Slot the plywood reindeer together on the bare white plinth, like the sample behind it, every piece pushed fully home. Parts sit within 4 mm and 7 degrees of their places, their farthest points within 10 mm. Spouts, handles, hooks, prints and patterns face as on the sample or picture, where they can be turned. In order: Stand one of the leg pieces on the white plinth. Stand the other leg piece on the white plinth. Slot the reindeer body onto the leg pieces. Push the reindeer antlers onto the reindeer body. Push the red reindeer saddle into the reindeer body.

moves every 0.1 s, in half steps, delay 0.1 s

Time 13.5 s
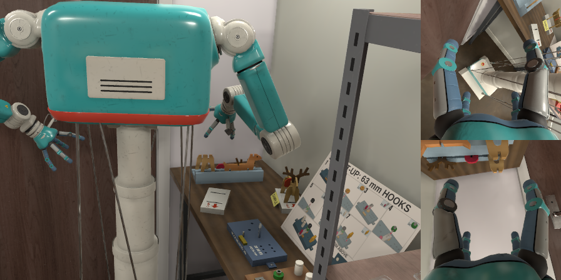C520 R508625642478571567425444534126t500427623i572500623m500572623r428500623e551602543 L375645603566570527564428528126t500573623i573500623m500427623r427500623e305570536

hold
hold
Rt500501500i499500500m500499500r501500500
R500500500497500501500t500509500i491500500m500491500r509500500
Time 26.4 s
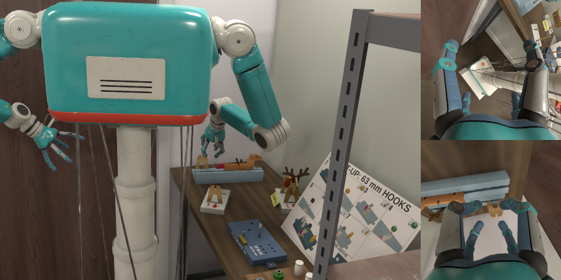C520 R500653644484594531424469557045t500471623i529500623m500529623r471500623e547603566 L375645603566570527564428528126t500573623i573500623m500427623r427500623e305570536

R494504573475486514500
R493506557471488515500
R492508542471488515500
R494508532473490513500
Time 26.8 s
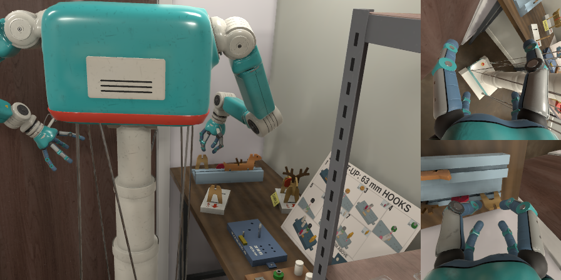C520 R498655657472596508422472555045t500471623i529500623m500529623r471500623e542598587 L375645603566570527564428528126t500573623i573500623m500427623r427500623e305570536

R496508522477494510500
R498506512483496506500
R500502506490496505500
R499500502495498502500
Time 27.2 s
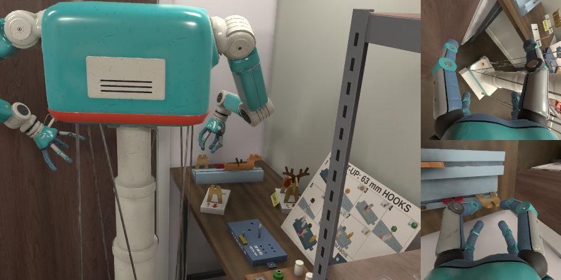C520 R497657660466594493421475556045t500471623i529500623m500529623r471500623e538594596 L375645603566570527564428528126t500573623i573500623m500427623r427500623e305570536

hold
hold
hold
hold
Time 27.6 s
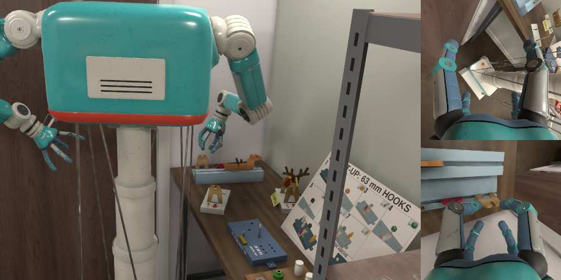C520 R497657660466594493421476556045t500471623i529500623m500529623r471500623e537594597 L375645603566570527564428528126t500573623i573500623m500427623r427500623e305570536

hold
R501500498
hold
hold
